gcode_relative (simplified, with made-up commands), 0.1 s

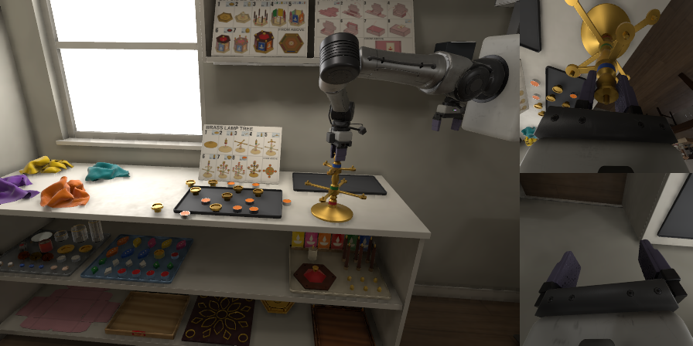R 453 -149 306, 0 0 -100, 1 100 0, 94. L 291 460 244, 0 0 -100, -100 1 0, 31. Base. Camera -707 966 570, 92 -19 -35, -19 -98 1

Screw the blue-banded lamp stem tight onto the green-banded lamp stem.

T2 G91 G1 X0.0 Y0.0 Z0.0 A0.0 B0.0 C-9.5 S23.3
